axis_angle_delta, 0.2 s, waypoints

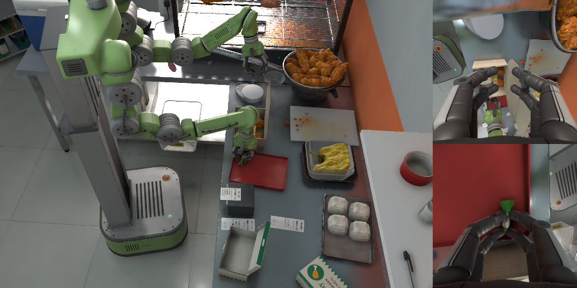R 511 -181 21, 0 1 -100, -88 47 0, 1, tips 18 -4 148, 18 13 148, -18 9 148, -18 -8 148. L 620 112 238, 19 -20 -96, 94 -25 24, 23, tips 18 19 146, 18 -19 147, -18 -19 146, -18 19 147. Base. Camera 225 -1218 1391, 10 63 -77, 99 -16 -1

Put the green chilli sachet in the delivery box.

right position: 0.0 0.0 2.1; rotation: -0.80 -0.53 -0.28 0.1; gripper: 0.0; thumb: 0.0 0.8 -0.4; index: 0.0 -1.2 -0.5; middle: 0.0 -1.1 -0.5; ring: 0.0 1.1 -0.5
left position: 0.0 0.0 0.0; gripper: 2.3; thumb: 0.0 0.0 0.0; index: 0.0 0.0 -0.1; middle: 0.0 0.0 0.0; ring: 0.0 0.0 -0.1
base: 0.0 0.0 0.0
